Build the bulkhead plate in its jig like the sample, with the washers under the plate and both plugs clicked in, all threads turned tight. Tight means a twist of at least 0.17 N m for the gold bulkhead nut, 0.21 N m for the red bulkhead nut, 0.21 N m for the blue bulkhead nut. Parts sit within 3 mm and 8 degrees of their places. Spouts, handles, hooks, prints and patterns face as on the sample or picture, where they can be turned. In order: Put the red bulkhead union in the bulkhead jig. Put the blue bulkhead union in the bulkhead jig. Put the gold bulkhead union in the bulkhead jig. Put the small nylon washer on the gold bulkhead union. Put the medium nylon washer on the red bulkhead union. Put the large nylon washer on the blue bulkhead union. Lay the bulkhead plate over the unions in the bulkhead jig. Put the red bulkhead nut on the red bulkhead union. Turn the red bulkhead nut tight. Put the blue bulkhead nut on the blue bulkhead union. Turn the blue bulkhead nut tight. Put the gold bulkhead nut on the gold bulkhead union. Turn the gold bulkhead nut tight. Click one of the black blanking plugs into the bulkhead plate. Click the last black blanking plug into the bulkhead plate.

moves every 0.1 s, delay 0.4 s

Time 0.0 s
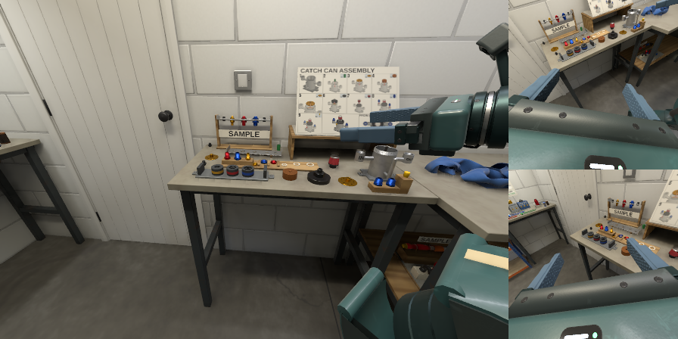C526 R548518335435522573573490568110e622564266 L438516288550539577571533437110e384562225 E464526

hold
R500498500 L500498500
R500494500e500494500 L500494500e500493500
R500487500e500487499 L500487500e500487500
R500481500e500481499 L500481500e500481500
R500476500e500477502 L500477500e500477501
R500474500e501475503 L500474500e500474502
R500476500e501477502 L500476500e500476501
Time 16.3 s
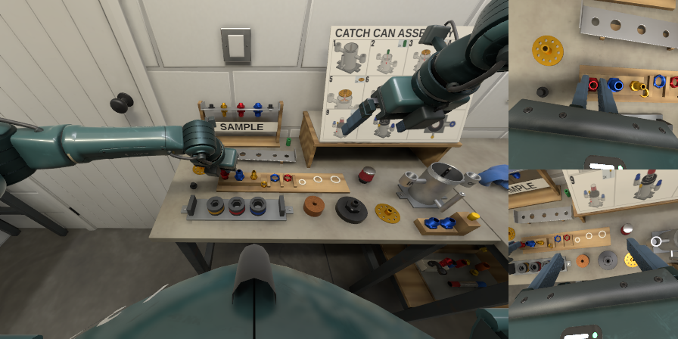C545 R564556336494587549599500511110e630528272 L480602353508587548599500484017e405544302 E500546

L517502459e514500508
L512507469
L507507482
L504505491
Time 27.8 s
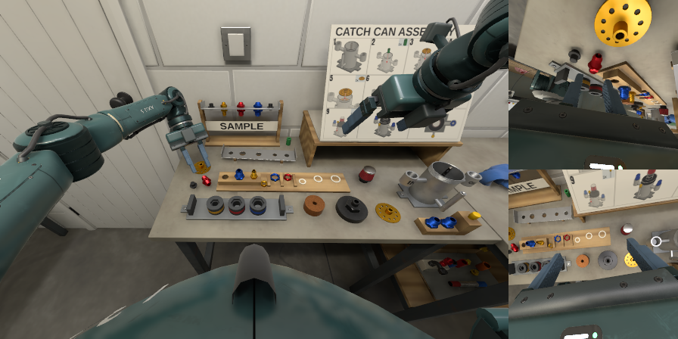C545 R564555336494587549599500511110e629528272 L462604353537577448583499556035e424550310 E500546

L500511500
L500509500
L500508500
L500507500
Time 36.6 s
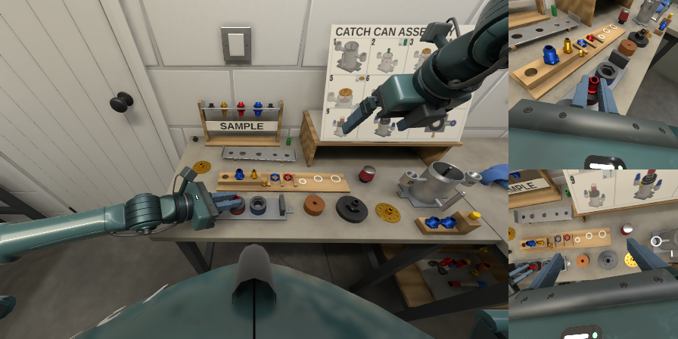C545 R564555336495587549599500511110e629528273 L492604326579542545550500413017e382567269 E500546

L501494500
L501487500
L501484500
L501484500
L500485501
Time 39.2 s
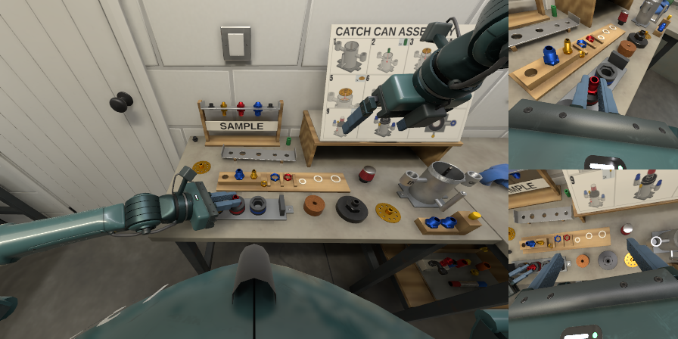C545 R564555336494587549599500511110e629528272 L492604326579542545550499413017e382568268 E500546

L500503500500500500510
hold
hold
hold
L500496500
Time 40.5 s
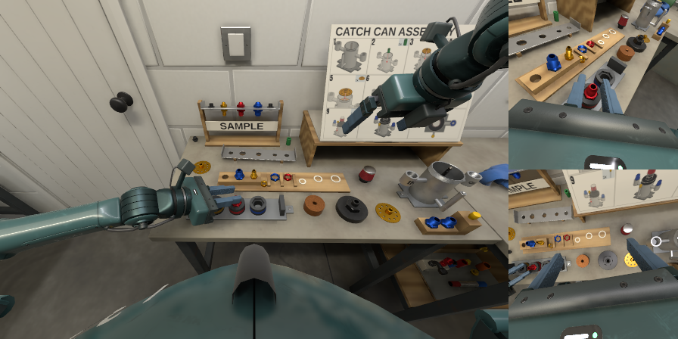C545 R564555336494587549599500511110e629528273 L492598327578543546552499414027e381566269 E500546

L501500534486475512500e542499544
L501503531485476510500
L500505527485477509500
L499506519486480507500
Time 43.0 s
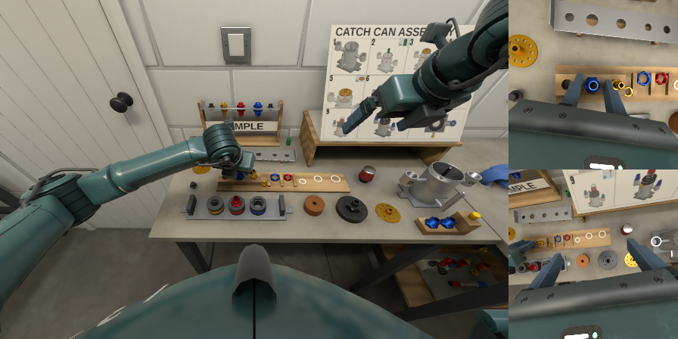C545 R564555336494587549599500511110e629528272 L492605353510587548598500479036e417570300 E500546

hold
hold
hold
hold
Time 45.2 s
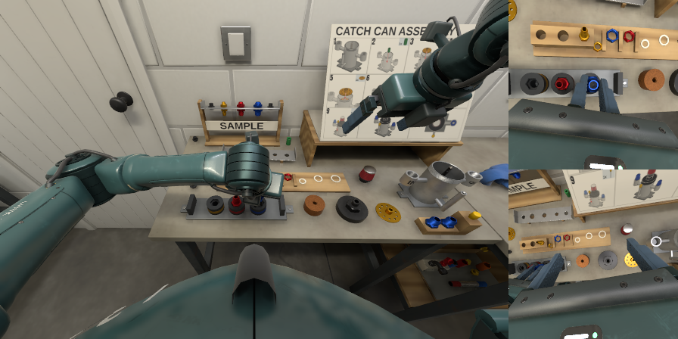C545 R564555336494587549599500511110e629528273 L506596327510587548598500479020e427564307 E500546

L500504500500501500500
L500508500
L500510501
L500511501
L500511500
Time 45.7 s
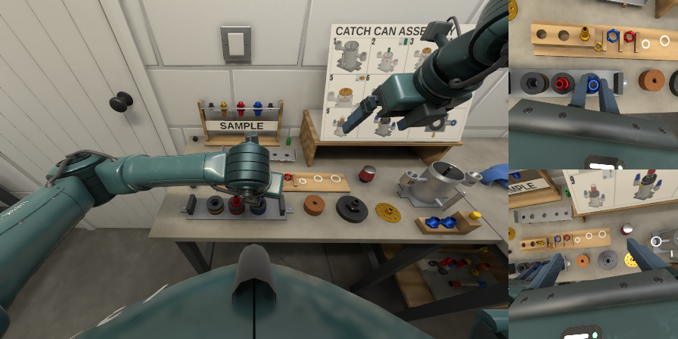C545 R564555336494587549599500511110e629528273 L506596327509587548598500480020e427564307 E500546

L500509500
L500507500
L500506499
L500505499
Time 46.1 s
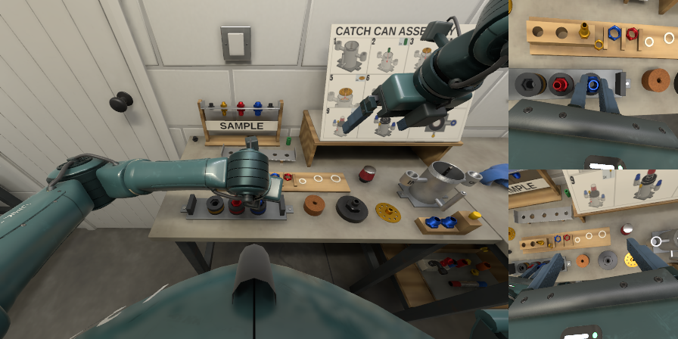C545 R564555336494587549599500511110e629528273 L506600327510587548598500479020e427566306 E500546

L500504500
hold
hold
L500500500500500500510
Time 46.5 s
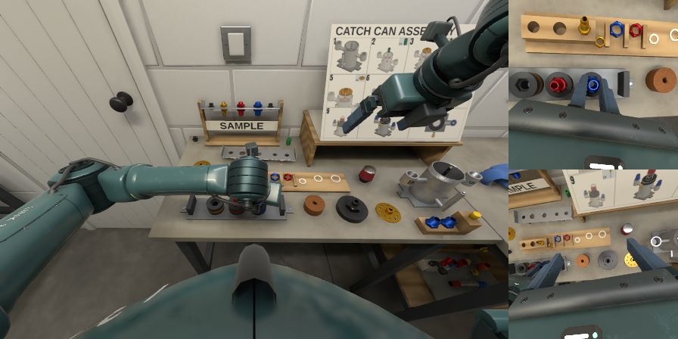C545 R564555336494587549599500511110e629528273 L506604327510587548598500479020e426567305 E500546

hold
hold
hold
L500499500
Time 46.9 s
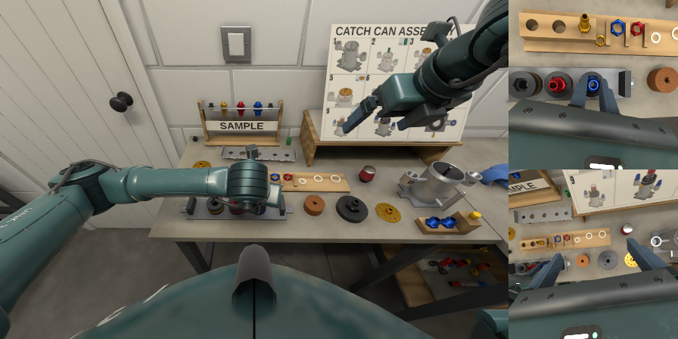C545 R564555336494587549599500511110e629528273 L506605327510587548598500479020e426568305 E500546

L500492500
L500485501
L499480507500501500500
L499478515500501500505
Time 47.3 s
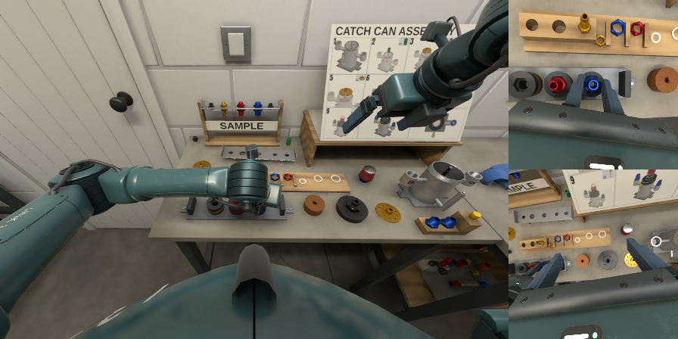C545 R564555336494587549599500511110e629528273 L506605327510587548598500479030e426568305 E500546

L497483530500501500500
L496490542500502500500
L495498545501502500500
L495503542501502500500
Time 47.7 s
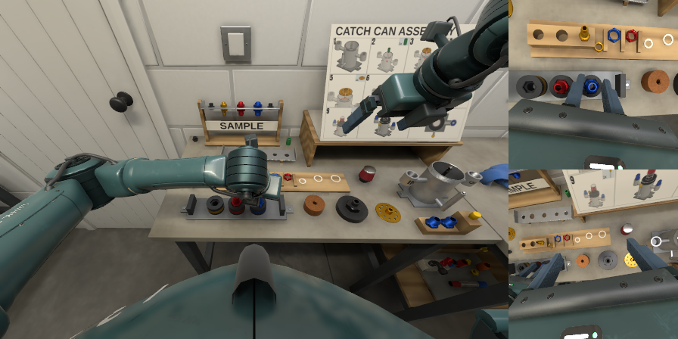C545 R564555336494587549599500511110e629528273 L506598329510587548598500478031e426565306 E500546

L496507531
L498508519501501499500
L499506509
L499502502500500500500
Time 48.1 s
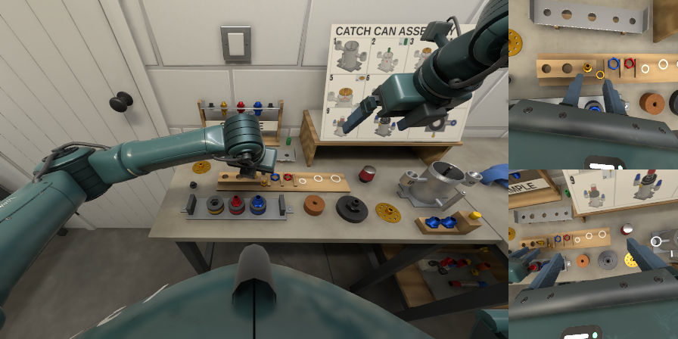C545 R564555336495587549599500511110e629528273 L504595346511587548597501476035e425560307 E500546

hold
hold
L501505500500500500493
L501510499
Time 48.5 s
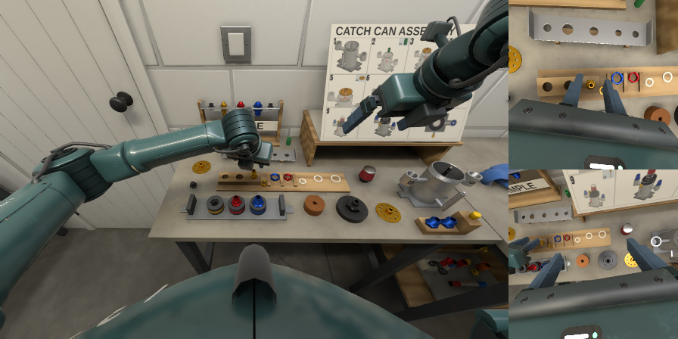C545 R564555336494587549599500511110e629528273 L503597353513587548597500475035e424561307 E500546

L500512499
L500511500
L500510500
L500508500
L500507500
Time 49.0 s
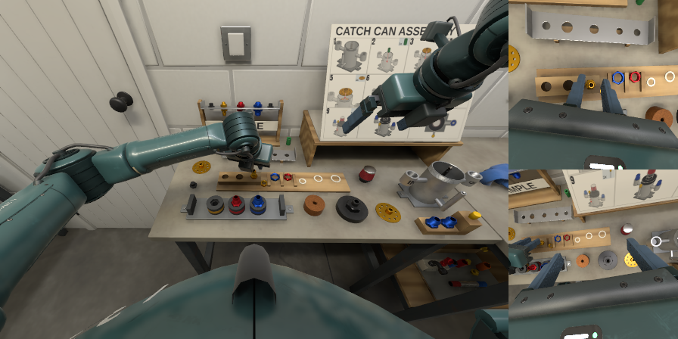C545 R564555336494587549599500511110e629528273 L504599353512587548597500475028e425562307 E500546

L500506500
L500504500
L500503500
hold
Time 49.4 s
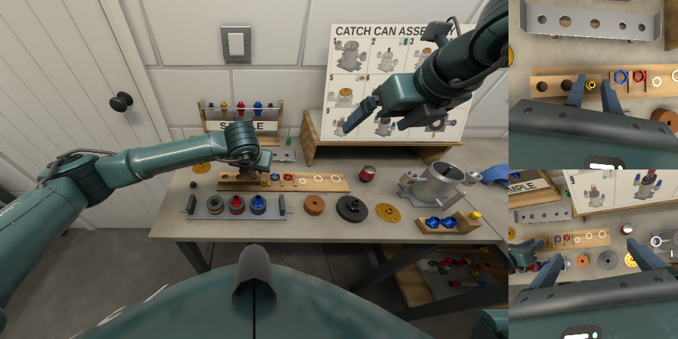C545 R564555336494587549599500511110e629528273 L504603353512587548597500475028e424564306 E500546

hold
L500500500501500500472
hold
hold
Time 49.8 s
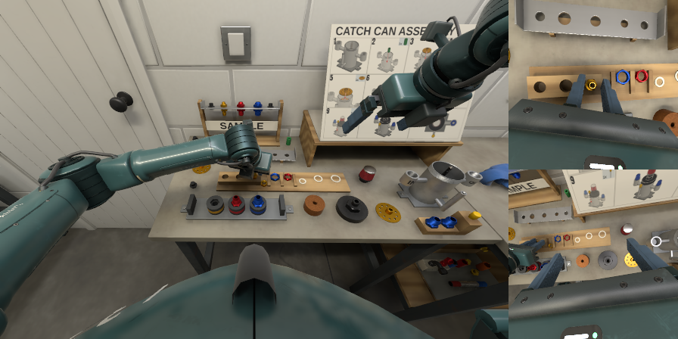C545 R564555336494587549599500511110e629528273 L504605353512587548597500475028e424565306 E500546

hold
hold
hold
L499493500
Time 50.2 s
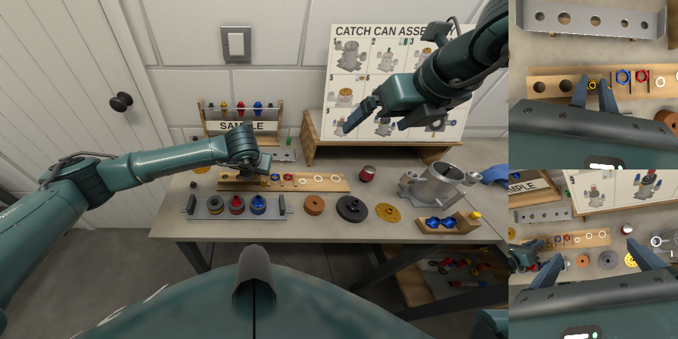C545 R564555336494587549599500511110e629528273 L504606353512586549597500475015e424565306 E500546

L499485499
L495478495
L489476490
L479480481
L470487472500499500500
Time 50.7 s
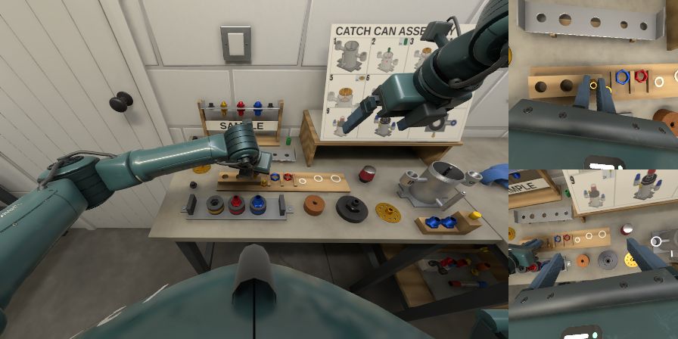C545 R564555336494587549599500511110e629528273 L503604353512586549597500475012e424564306 E500546

L465493467
L463498466499499500500e462497480
L464502467e463497478
L468505470500499500500e467499477
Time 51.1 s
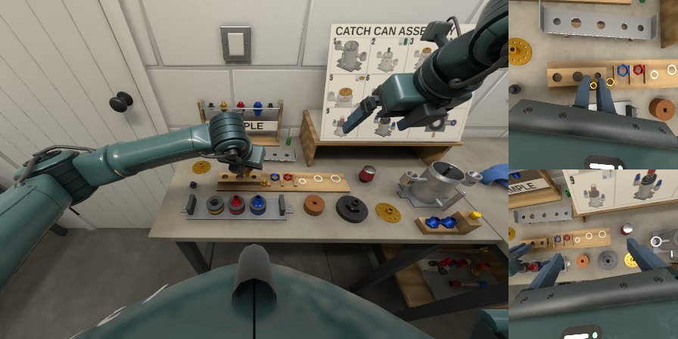C545 R564555336494587549599500511110e629528273 L497595347513586549597500475012e419561305 E500546

L478507478
L487508487
L494506494
hold
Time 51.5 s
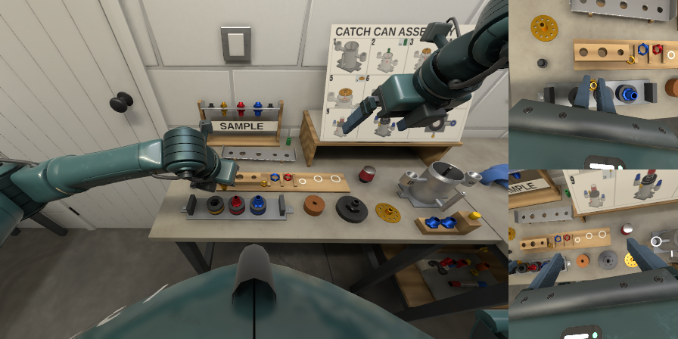C545 R564555336494587549599500511110e629528273 L481594332512586549597500476012e403560297 E500546

hold
L500500500
hold
L500503499500499501500
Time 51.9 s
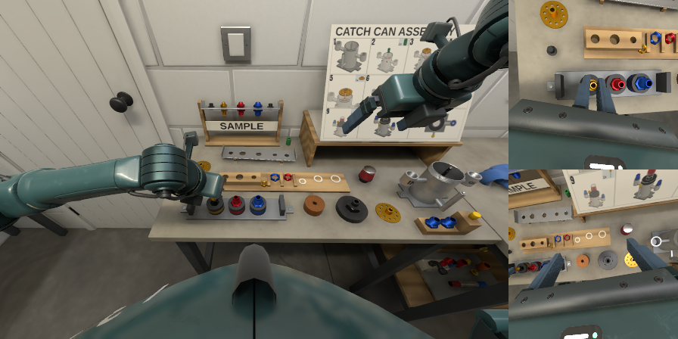C545 R564555336494587549599500511110e629528273 L476597327512586549597500477012e396561291 E500546

L500507499
L500510499
L500511500
L499511500
L500509500
L500507500
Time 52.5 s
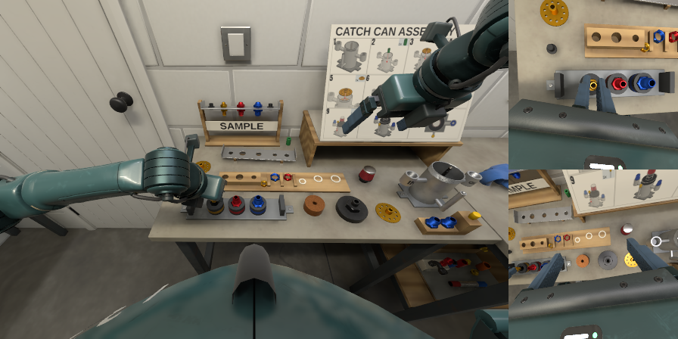C545 R564555336494587549599500511110e629528273 L476599327511586549597501477012e396561291 E500546

L500506500
L500505500
L500504500
hold
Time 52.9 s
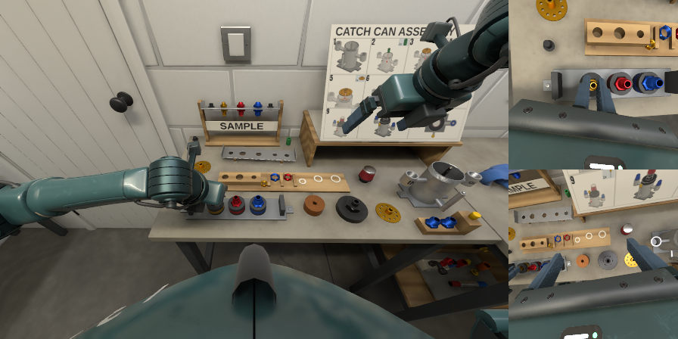C545 R564555336494587549599500511110e629528273 L476603327511586549597501477012e396563289 E500546

hold
hold
L500500500500500500510
hold
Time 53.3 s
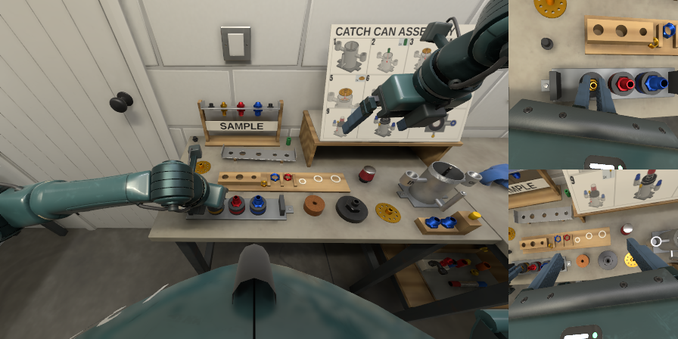C545 R564555336494587549599500511110e629528273 L476605327511586549597501478012e396565289 E500546

hold
hold
L500496500
L500488500
L503483501500501500500
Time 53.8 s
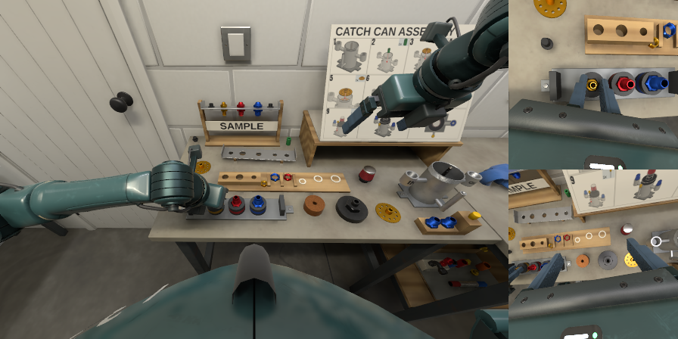C545 R564555336494587549599500511110e629528273 L476605327511586549597501478022e396565289 E500546

L508483503499502500500
L517487506499506500517
L526491510500511500500
L535495513500515500500
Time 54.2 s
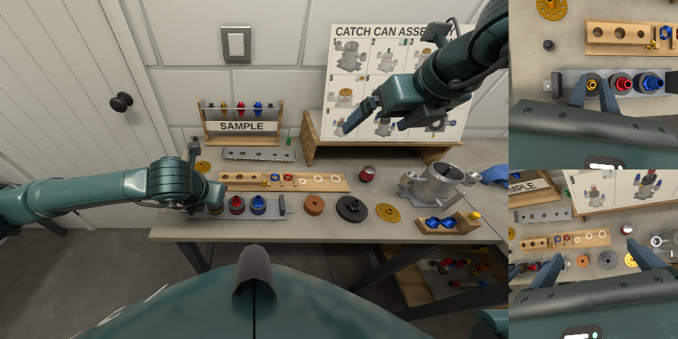C545 R564555336494587549599500511110e629528273 L476602327511586549597501477022e396564289 E500546

L543498516500516500500
L547500517500516500500e533496521
L549501518500516500500
L549502518499515500500
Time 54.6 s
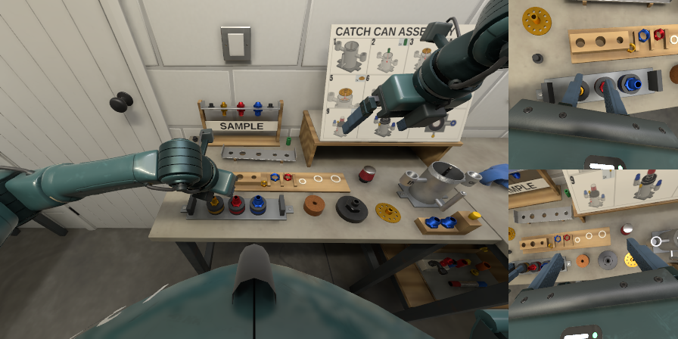C545 R564555336495587549599500511110e629528273 L485597330517587547594501466039e401562294 E500546

L549504518499515499500
L548506517500515499500
L548507517500515500500
L547509517500516500500
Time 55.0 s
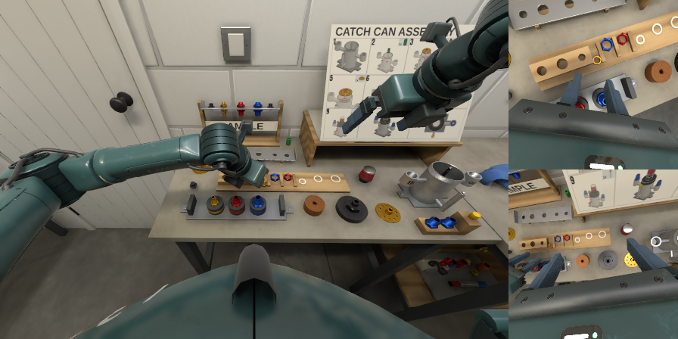C545 R564555336495587549599500511110e629528273 L506597338527587541583501444039e415561303 E500546

L545511516500517499500
L539513514500517499500
L530513511500515500500
L521513507501513500500
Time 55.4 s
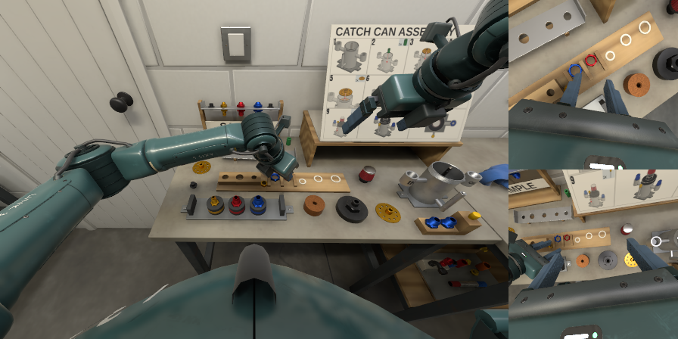C545 R564555336495587549599500511110e629528273 L527599346535588533568500427039e432560309 E500546

L512512503501509499500
L504508501500504499500
L501503501
L500500500500500500500
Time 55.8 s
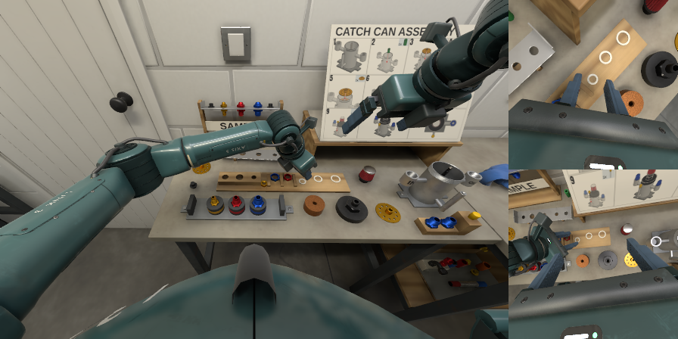C545 R564555336495587549599500511110e629528273 L542604351542588524549500413039e448561310 E500546

L500500500
hold
L500503500500502500493
L500508500500504500500
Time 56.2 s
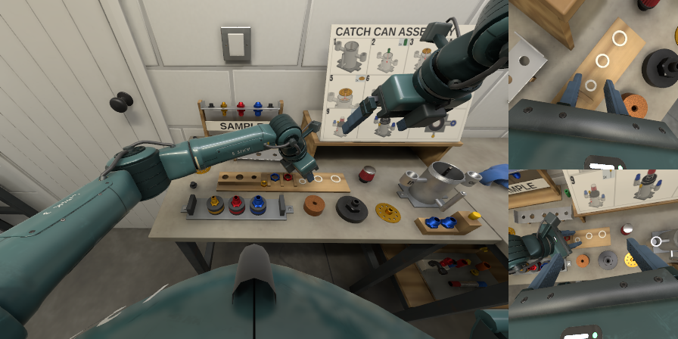C545 R564555336494587549599500511110e629528273 L544607352544587521544500410039e451562310 E500546

L499511500500505500500
L499511500
L500509500
L500507500
L500506500
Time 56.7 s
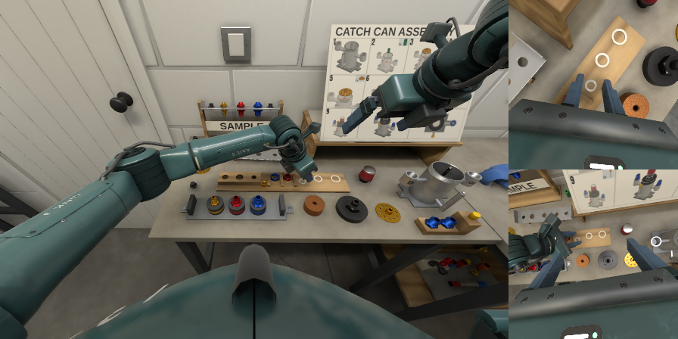C545 R564555336494587549599500511110e629528273 L544609352545587520541500409032e451563310 E500546

L500505500
L500503500
hold
L500503500500500500487
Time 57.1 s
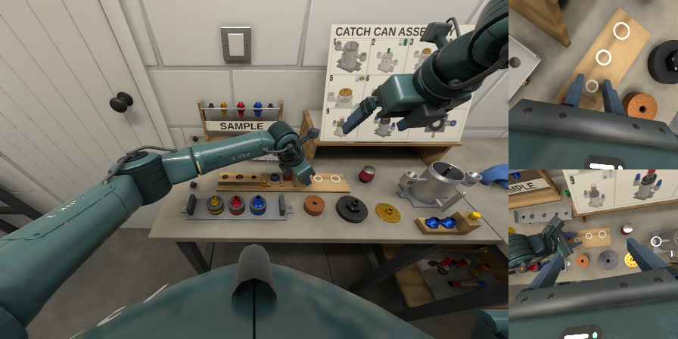C545 R564555336494587549599500511110e629528273 L544613352545587519539500408032e451564309 E500546

hold
hold
L499503500500500501494
hold
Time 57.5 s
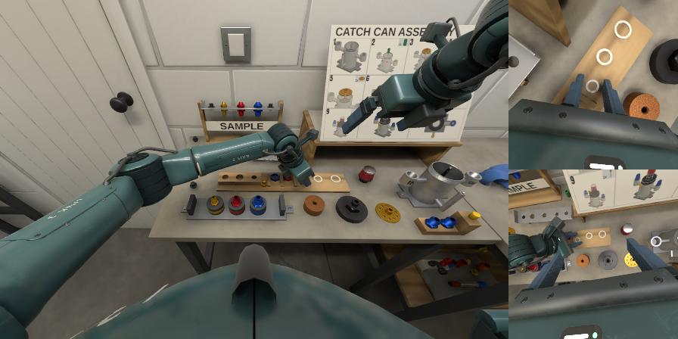C545 R564555337494587549599500511110e629528273 L544613352545587519539500408032e451565309 E500546

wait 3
L497494500
L494486499499499500500
L488480496500494500500
L481480493500488500500
L473482491500483500500
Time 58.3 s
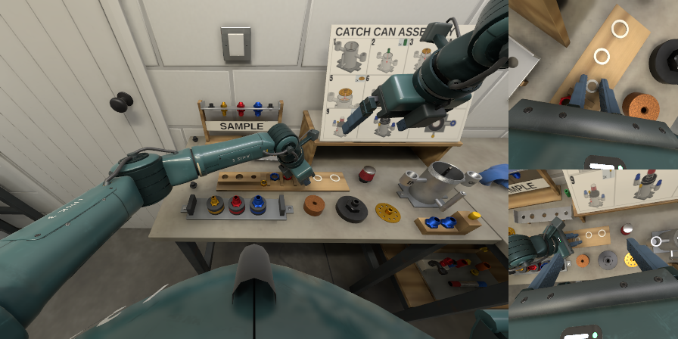C545 R564555336494587549599500511110e629528273 L544613352545587519539500408022e451565309 E500546

L466485490500481500500
L460487488500481500500
L457488486500481500500
L454490484500481501500
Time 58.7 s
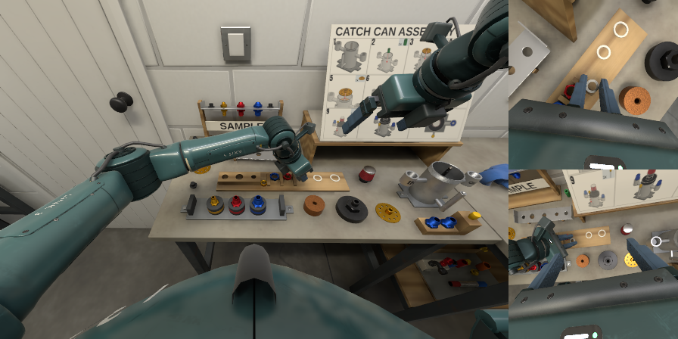C545 R564555336494587549599500511110e629528273 L539606350543587523547500412022e445562310 E500546

L452492483500481501500
L450494482499480500500
L451495482499480500500
L453497483500481501500
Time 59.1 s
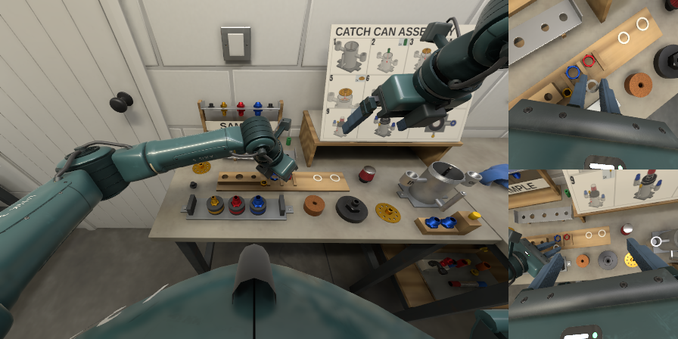C545 R564555336494587549599500511110e629528272 L522600345535587535570500429022e430561308 E500546

L454498484500480501500
L458499486500480501500
L463501487499481501500
L470502490499481500500
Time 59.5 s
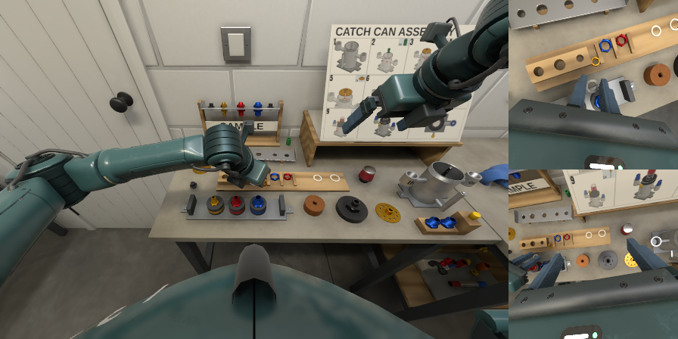C545 R564555336494587549599500511110e629528273 L502597337524587544588500452022e414561303 E500546

L477503492500483500500
L485503495500487501500
L492503497500492501500
L497502499500496500500
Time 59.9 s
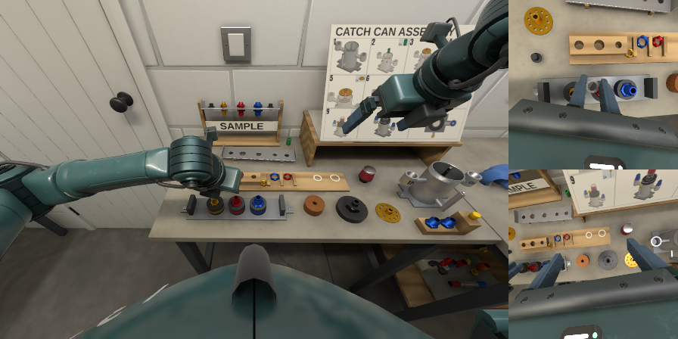C545 R564555336494587549599500511110e629528273 L484596330510587549598501479022e404562297 E500546

hold
hold
hold
L500504500
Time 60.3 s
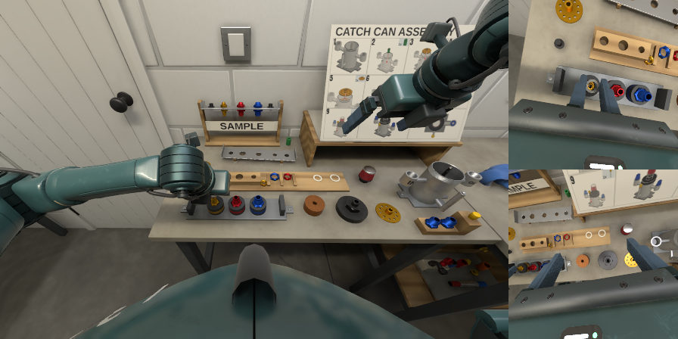C545 R564555336494587549599500511110e629528273 L476598328500587550600501499022e402563295 E500546

L500507499
L500510499e499500499
L500511500e499501499
L499510501
L500509500
